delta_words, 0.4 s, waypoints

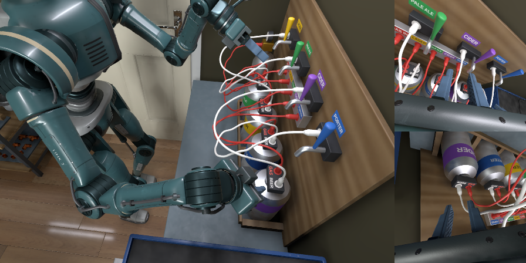R 151 500 241, 65 67 36, -49 0 87, 28. L 185 338 548, 78 55 -31, -10 -39 -92, 28. Base. Camera 839, 1 78 63, 100 -2 0

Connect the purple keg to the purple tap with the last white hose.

R right 0 tipaway 0 L left 1 up 1 near 1 B500500500
